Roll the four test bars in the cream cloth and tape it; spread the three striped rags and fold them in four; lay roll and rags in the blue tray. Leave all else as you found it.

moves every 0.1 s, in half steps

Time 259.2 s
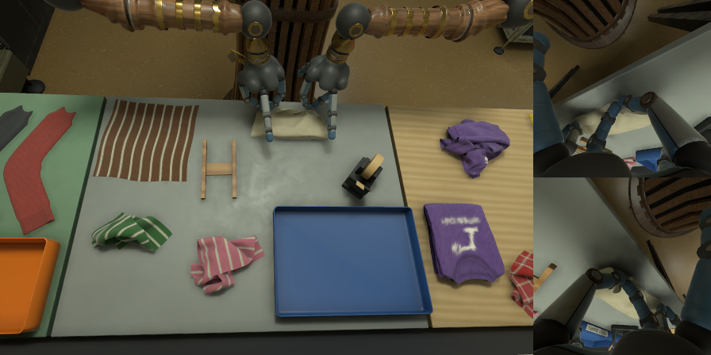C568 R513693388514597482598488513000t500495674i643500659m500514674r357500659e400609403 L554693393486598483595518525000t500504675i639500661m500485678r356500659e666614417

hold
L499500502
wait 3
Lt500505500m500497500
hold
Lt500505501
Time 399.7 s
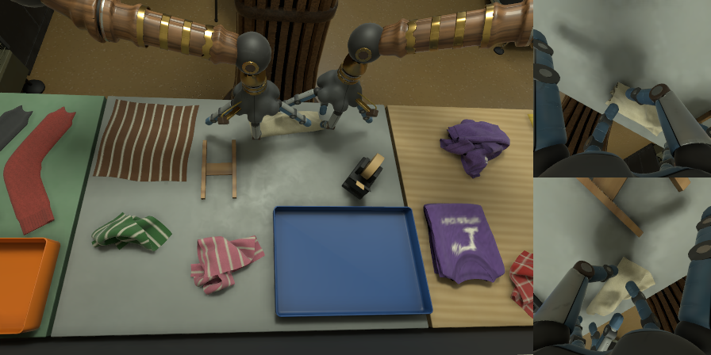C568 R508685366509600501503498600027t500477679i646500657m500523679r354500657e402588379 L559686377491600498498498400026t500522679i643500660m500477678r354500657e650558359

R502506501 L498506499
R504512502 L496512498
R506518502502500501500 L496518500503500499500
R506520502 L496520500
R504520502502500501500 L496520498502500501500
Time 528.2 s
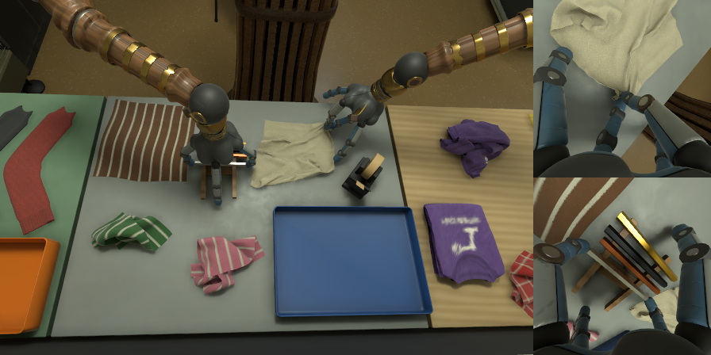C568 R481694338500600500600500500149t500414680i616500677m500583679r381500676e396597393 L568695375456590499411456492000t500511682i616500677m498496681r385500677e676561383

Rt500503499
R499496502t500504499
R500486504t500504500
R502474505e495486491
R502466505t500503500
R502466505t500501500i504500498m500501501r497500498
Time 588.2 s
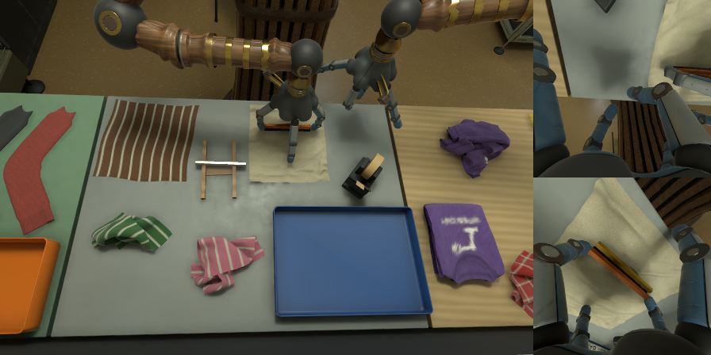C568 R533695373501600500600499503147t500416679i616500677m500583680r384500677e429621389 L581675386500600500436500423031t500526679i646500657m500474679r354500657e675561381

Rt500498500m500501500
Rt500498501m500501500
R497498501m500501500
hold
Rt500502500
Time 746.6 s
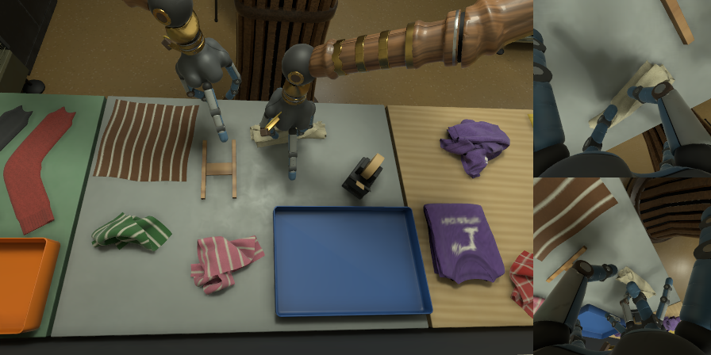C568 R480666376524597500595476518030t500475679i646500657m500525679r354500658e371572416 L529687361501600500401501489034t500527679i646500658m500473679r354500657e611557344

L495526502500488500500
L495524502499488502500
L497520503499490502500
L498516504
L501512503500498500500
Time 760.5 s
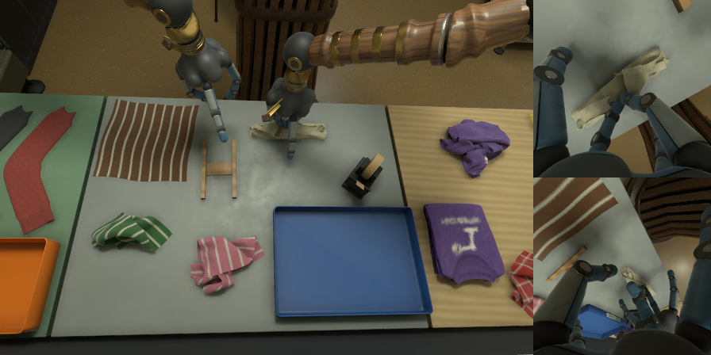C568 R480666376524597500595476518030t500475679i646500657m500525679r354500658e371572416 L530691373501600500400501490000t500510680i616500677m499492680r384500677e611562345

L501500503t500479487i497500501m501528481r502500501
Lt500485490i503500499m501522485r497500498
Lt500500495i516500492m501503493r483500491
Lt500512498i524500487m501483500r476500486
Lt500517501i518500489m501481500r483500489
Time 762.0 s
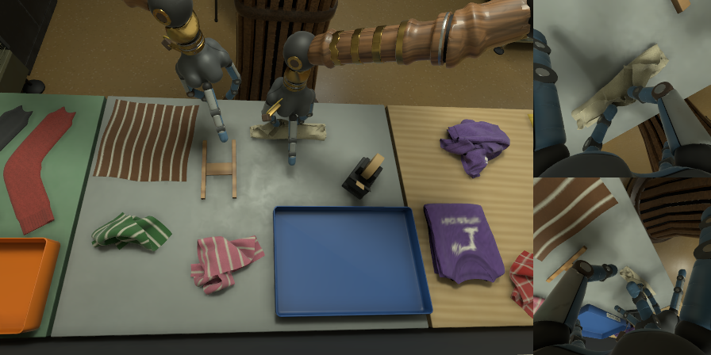C568 R480666376524597500595476518030t500475679i646500657m500525679r354500658e371572416 L530690373501600500400501490035t500527679i644500660m500473679r354500658e611562345

L503490503
L504488502
L507480499500496500500
L510472496500490500500
L516460492500488500500
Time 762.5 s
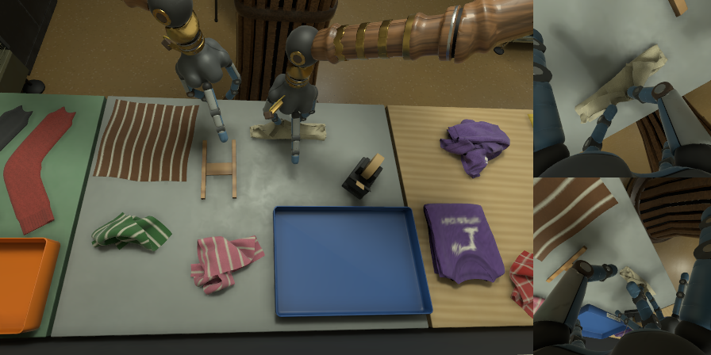C568 R480666376525597500595476518030t500475679i646500657m500525679r354500658e371572416 L531686373501600500401501487035t500527679i646500658m500473679r354500658e613559345

L521452487500488500500
L525448482500488500500
L527448483500488500500
L524452484500492500500
L520462489500494500500
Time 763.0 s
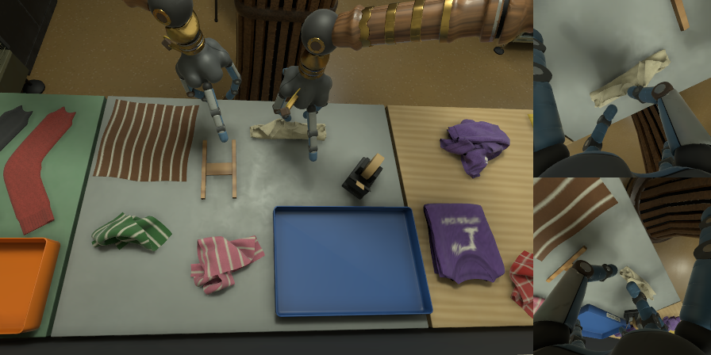C568 R480666376525597500595476518030t500475679i646500657m500525679r354500658e371572416 L537672368500600500403500477035t500527679i646500658m500473679r354500658e623548346

L512476492
L504490500
hold
hold
hold
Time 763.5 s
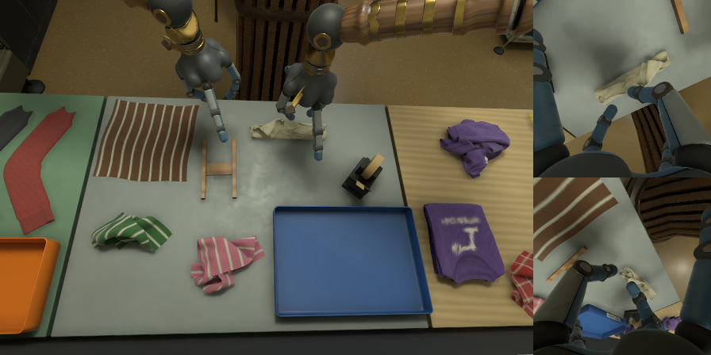C568 R480666376524597500595476518030t500475679i646500657m500525679r354500658e371572416 L538669367500600500403500475035t500527679i646500658m500473679r354500658e625545346

hold
Rt500502500i498500502r502500502
Rt500512499i483501514m500500502r513501510
Rt500531494i442503531m499500505r559502531
Rt500543486i407504531m499504509r593503531
Rt500538483i416504520r589503519
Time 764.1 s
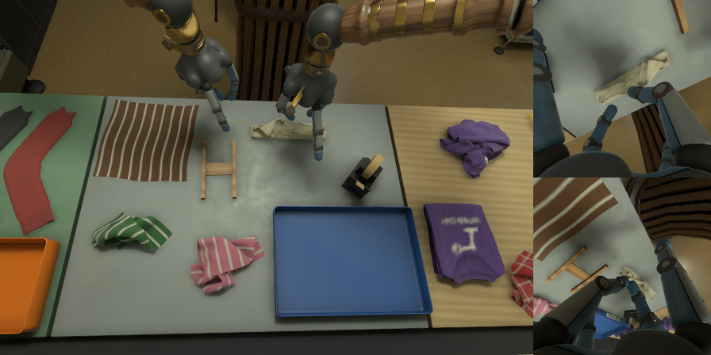C568 R480666376524597500595476518000t500512671i573504692m499529687r422502690e371572416 L538669367500600500403500475035t500527679i646500658m500473679r354500658e625545346

Ri453502504m500501503
Ri479501499m500499501
Rt500502498i488500498m500497499r512500498
Rt500499501i484499493m500491493r513499494
Rt500490507i486497477m500494477r513498478
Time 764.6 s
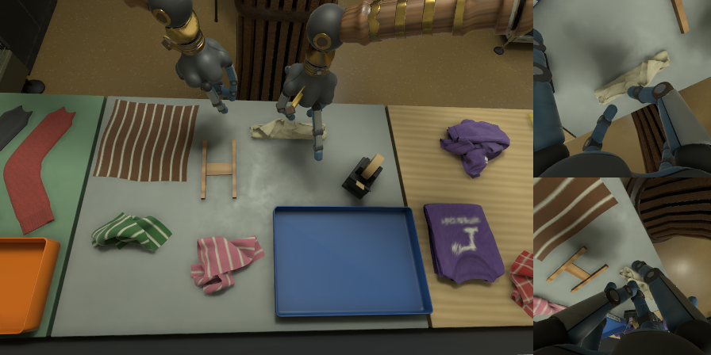C568 R480666376524597500595476518000t500523664i530504687m499528686r469503687e371572416 L538669367500600500403500475035t500527679i646500658m500473679r354500658e625545346

Rt500484511i495496455m501499457r504497455
Rt500477515i507496453m501504454r494498450
Rt500478514i509498469m501502461r488499467
Ri508499489m500504484
Ri506500497m500505496r496499496
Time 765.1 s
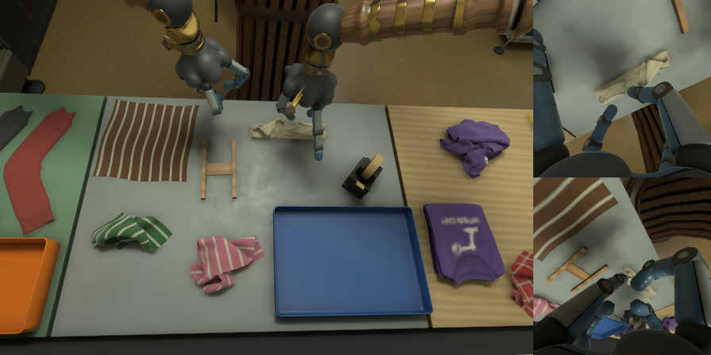C568 R480666376524597500595476518012t500501678i532500636m500533636r467500633e371572416 L538669367500600500403500475035t500527679i646500658m500473679r354500658e625545346

Rt500499501i504500496m500502497
R504500502500502500500i502500496r499500499 L503496499
R508500506498506499500 L505484493502496496500e493482497
R512498507497508501500m500500499 L505472487504492495500e493472497
R517500511497512503500 L508464482507488494500
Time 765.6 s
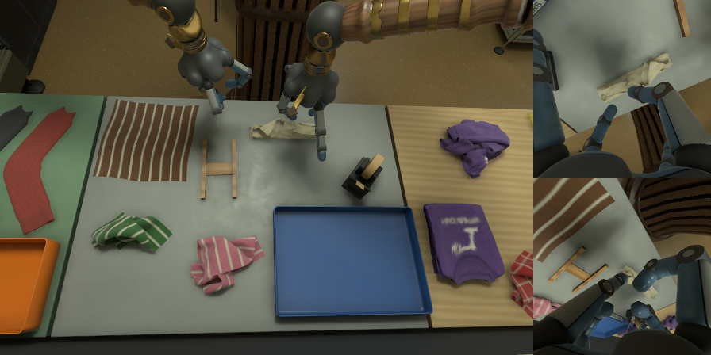C568 R482666377524597498596476514014t500500679i534500632m500534632r466500632e371574417 L539665365503600502404503471035t500527679i646500658m500473679r354500658e624542346

R523500512497516501500 L511460474508486492500
R527502513497518501500 L514458467508484490500
R529502514497518503500 L514458460511484489500
R533502514497518503500 L517462459511484489500
R535502515497518503500 L518466458509482489500
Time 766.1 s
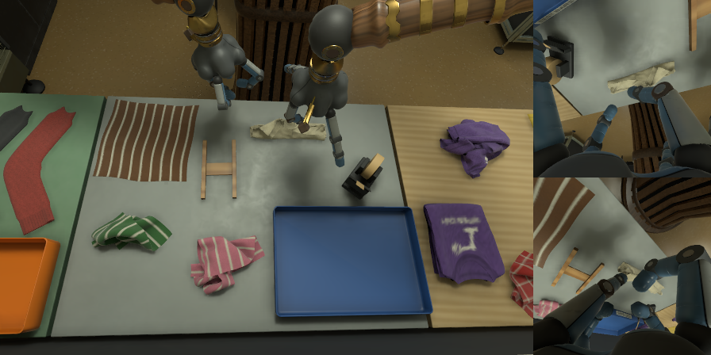C568 R488667379522597492597478499014t500500679i534500632m500534632r466500632e375585418 L542655356510599511410513459035t500527679i646500658m500473679r354500658e626534346

R535502515497518503500 L521476455509482489500e500488500
R536504513495520502500 L523484451509484489500e496490498
R540506514495522502500 L525494445509486489500e491504496
R545506517493522501500e545566501 L531500437508486486500e483510495
R550508514493522501500 L538504423509484484500e479512493
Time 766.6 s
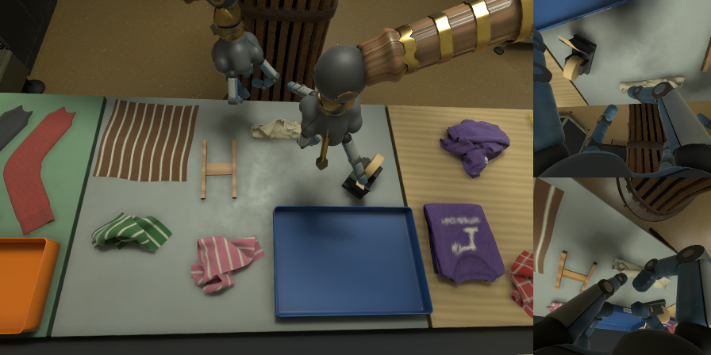C568 R500669383518597483596479479014t500500679i534500632m500534632r466500632e385600418 L550652339519595523420529447035t500527679i646500658m500473679r354500658e624533346

R555510514493524501500 L545504413509484484500e479516493
R559508514493524501500 L547504407506486485500e477520493
R561510515491524501500 L549506412507486483500e467522491
R558512516491524501500 L548508420507486483500
R557514515491526501500 L541508433507484483500
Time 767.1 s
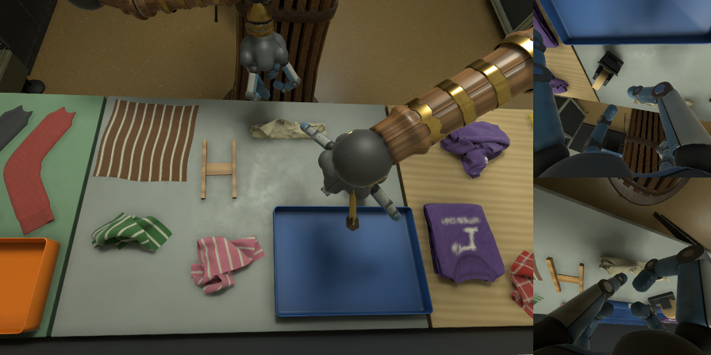C568 R515672386513595473588477459014t500500679i534500632m500534632r466500632e402620418 L563653315528589535434544439035t500527679i646500658m500473679r354500658e618538344

R551514513491528501500 L536510450508484482500e458550491
R547512513490528502500 L530512469508486482500e465554496
R544514514490524502500 L524516488504490486500
R542516513489518500500 L520520500501496492500
R538518512489518500500e550526495 L516528504500498496500
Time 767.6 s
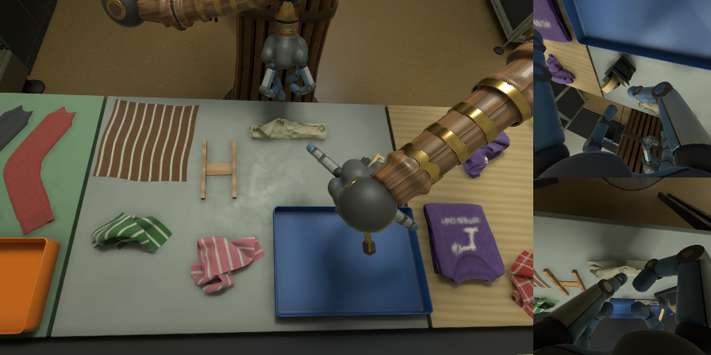C568 R527676388505593463577473443014t500500679i534500632m500534632r466500632e421633420 L570658310534584543446555436035t500527679i646500658m500473679r354500658e612548343

R535516510489518500500e547520485 L513528501500498496500
R527514507492516499500e538516492 L510526502
R519510506494512500500 L506518500499500497500
R509504504 L504508502
hold
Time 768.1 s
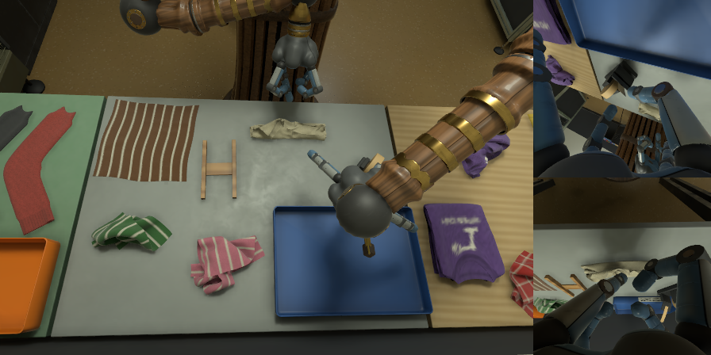C568 R532679389500591458571470436014t500500679i534500632m500534632r466500632e430637419 L572663309535583543448556435035t500527679i646500658m500473679r354500658e610553343

L500498504500500500500
hold
hold
L502504505t500498500m500502500
L505512509t500494500m500506500
L508518512
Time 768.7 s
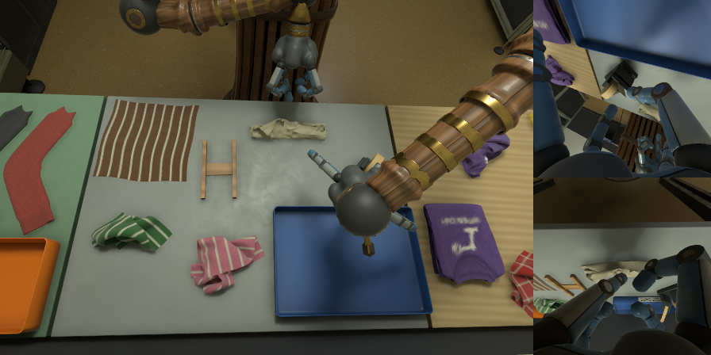C568 R532679389500591457571470436014t500500679i534500632m500534632r466500632e430637419 L572664310535583543448556435030t500525679i646500658m500475679r354500658e611553344

L510522513t500494500m500506500
L512524514t500494497i498500501m500510495r501500501
L510522513t500498499i501500500m500503499r500500499e499512502
L508518512
L505514509t500501501r499500499
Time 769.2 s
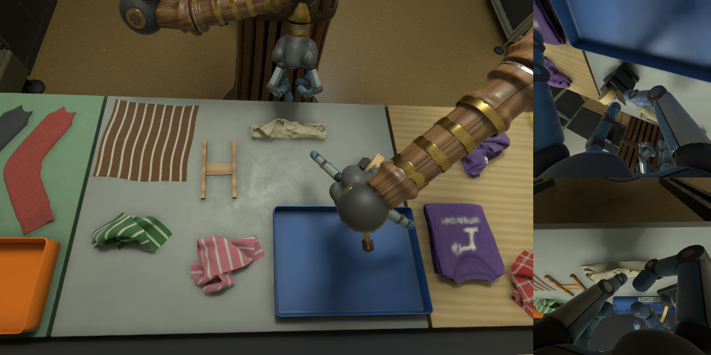C568 R532679389500591458571470436014t500500679i534500632m500534632r466500632e430637419 L575671313535583544448556435016t500518678i646500657m500483678r355500658e613556344

L504508506
hold
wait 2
Lt500496500m500504500
hold
Lt500496500m500504500
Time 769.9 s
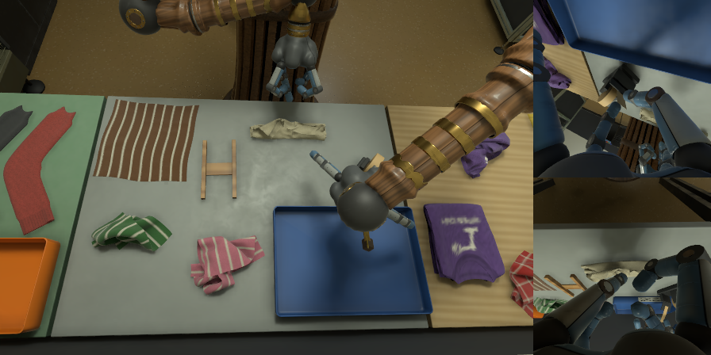C568 R532679389500591458571470436014t500500679i534500632m500534632r466500632e430637419 L575672313535583543448556435012t500516679i646500657m500484679r354500657e613557345

Lt500496500m500505500
Lt500496500
Lt500496500m500505500
Lt500496500m500505500
Lt500496500m500505500
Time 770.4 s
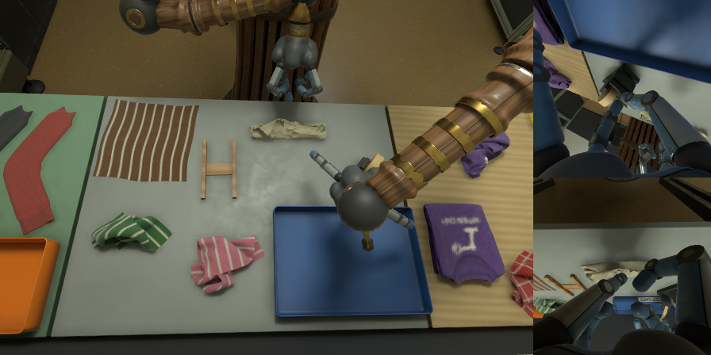C568 R532679389500591458571470436014t500500679i534500632m500534632r466500632e430637419 L575672313535583543448556435000t500510679i646500657m500490679r354500657e613557345

Lt500495500m500506502
Lt500494500m500507501
Lt500492500m500508498
Lt500490496i499500501m500515493r501500501
Lt500482488i494500505m500530483r506500505
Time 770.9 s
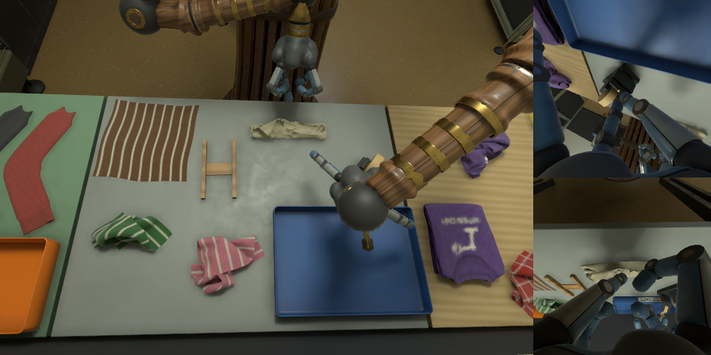C568 R532679389500591458571470436014t500500679i534500632m500534632r466500632e430637419 L575672313535583543448556435000t500508682i646500657m500490683r354500657e613557345

Lt500473480i493500506m500543471r507500506
L499498502t500471479i492500506m500546468r508500506
Li492500506r508500506
Li492500506r508500506
Li492500505r508500505
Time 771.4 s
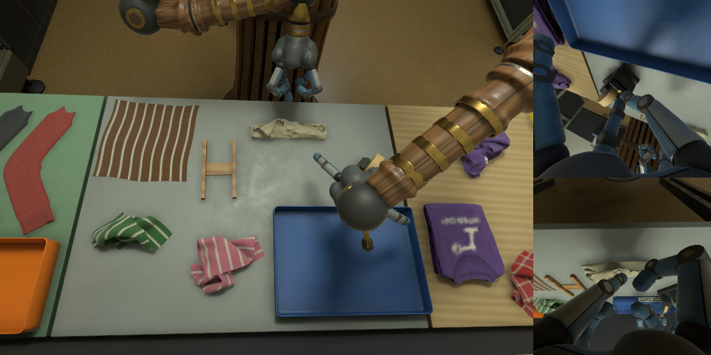C568 R532679389500591458571470436014t500500679i534500632m500534632r466500632e430637419 L575672313536583543448556435000t500511682i636500665m499495681r364500666e613557345

Li492500505r508500505
Li492500505r508500505
Li492500505r508500505
Li491500505r509500505
Li491500504
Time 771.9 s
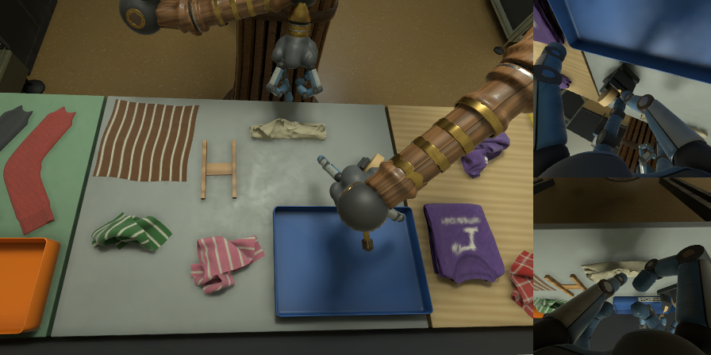C568 R532679389500591458571470436014t500500679i534500632m500534632r466500632e430637419 L575672313535583544448556435000t500511682i622500674m499496681r378500674e613557345

Li493500503r505500502
L502494505r504500501
L503490508r503500501
L505488509
L506486511
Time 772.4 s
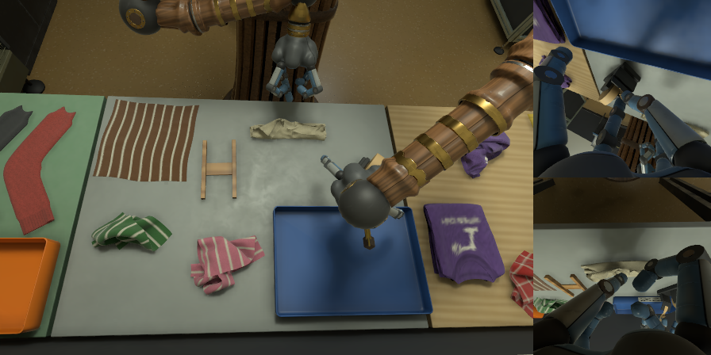C568 R532679389500591458571470436014t500500679i534500632m500534632r466500632e430637419 L576670314535583543448556435000t500511682i616500677m499496681r384500677e615556345

L510486513
L512488518
L515490521
L517490522e518488503
L514490523
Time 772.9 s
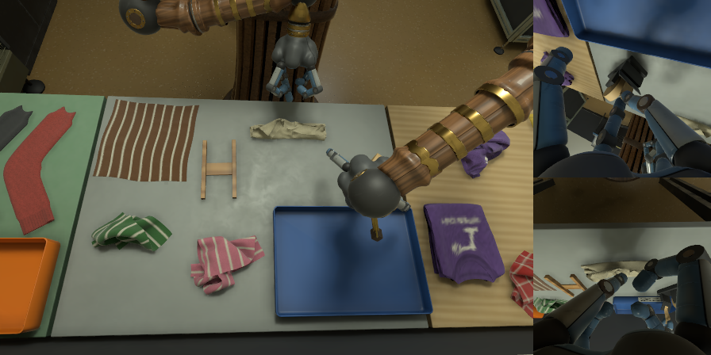C568 R532679389500591458571470436014t500500679i534500632m500534632r466500632e430637419 L579668319535583543448556435000t500512683i616500677m499496681r384500677e621552346

L513488521
L511486515
L508484512m502540471
L505480509
L505478509
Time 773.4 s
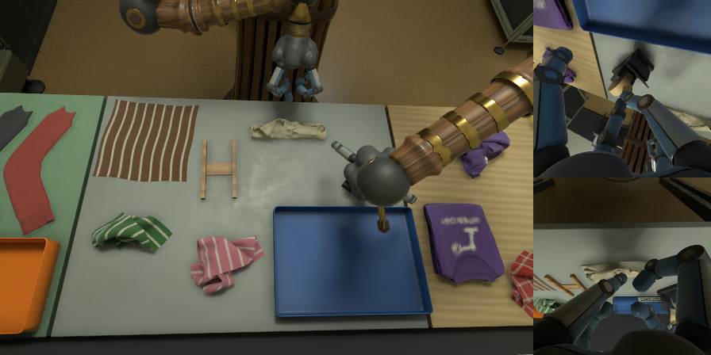C568 R532679389500591457571470436014t500500679i534500632m500534632r466500632e430637419 L582664322535583543448556435000t500512683i616500677m498497681r385500677e626549347

L505478509
L503480508
L502484505e500486500
L500488504
L501492503
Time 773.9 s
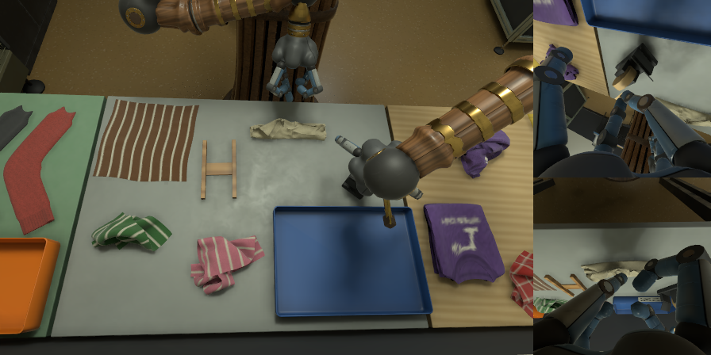C568 R532679389500591457571470436014t500500679i534500632m500534632r466500632e430636419 L583660324535583543448556435000t500512683i616500677m498498680r385500677e628545347

hold
hold
hold
hold
hold
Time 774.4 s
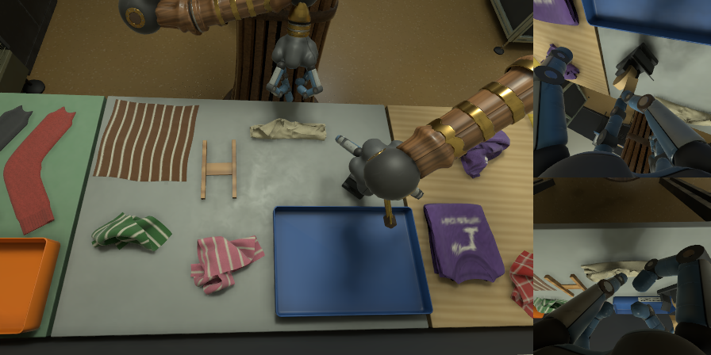C568 R532679389500591458571470436014t500500679i534500632m500534632r466500632e430637419 L583659323535583544448556435000t500512683i616500677m498498680r385500677e628545347

hold
hold
hold
Lt500466478
hold
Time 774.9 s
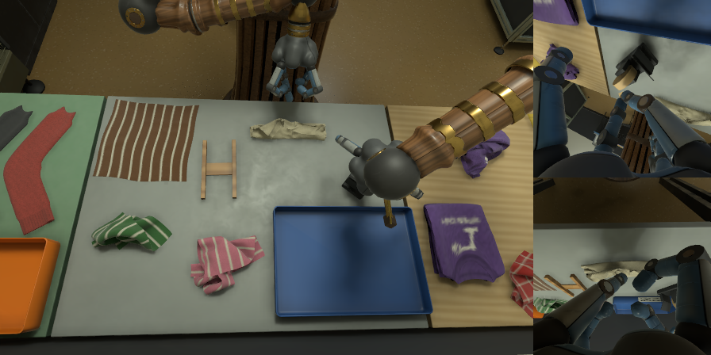C568 R532679389500591458571470436014t500500679i534500632m500534632r466500632e430637419 L583659323535583543448556435000t500512683i616500677m498498680r385500677e628545347

hold
hold
hold
hold
hold
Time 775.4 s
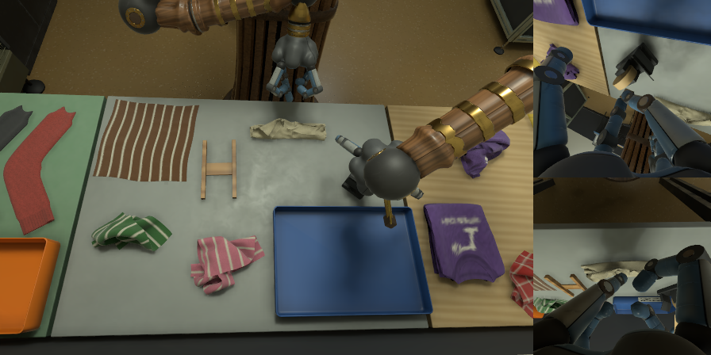C568 R532679389500591458571470436014t500500679i534500632m500534632r466500632e430637419 L583659323535583543448556435000t500512683i616500677m498498680r385500677e628545347

hold
Lt500465478
hold
hold
hold
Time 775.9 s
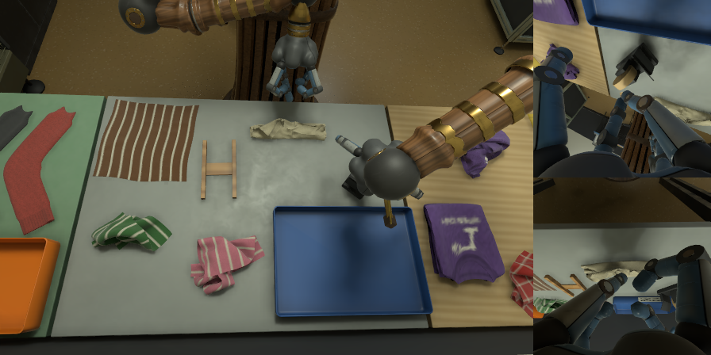C568 R532679389500591458571470436014t500500679i534500632m500534632r466500632e430637419 L583659323535583543448556435000t500512683i616500677m498498680r385500677e628545347

hold
hold
hold
hold
hold
